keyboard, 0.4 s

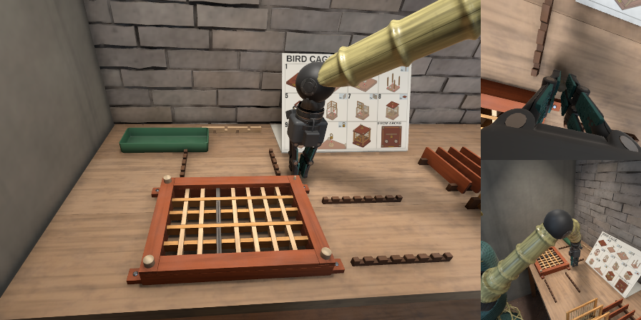R 173 415 577, 0 100 -1, 100 0 8, 13. Camera 450, 2 57 82, 100 -4 0

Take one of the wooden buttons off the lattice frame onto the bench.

> d1 f13 x13
